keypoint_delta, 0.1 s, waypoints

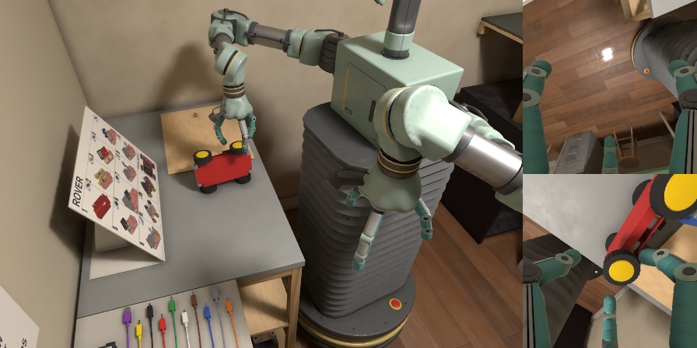R -81 665 893, 4 99 -12, -37 12 92, 78, tips 0 -47 146, 41 23 147, -41 24 146. L 194 512 416, 0 100 0, -41 0 91, 142, tips 0 82 147, 71 -41 147, -71 -41 147. Base. Camera 825, -2 67 74, 100 2 0

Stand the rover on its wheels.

R500499499502500496499501504t500499500i501501500m500500500 L500500500499500500499500500 B500500500
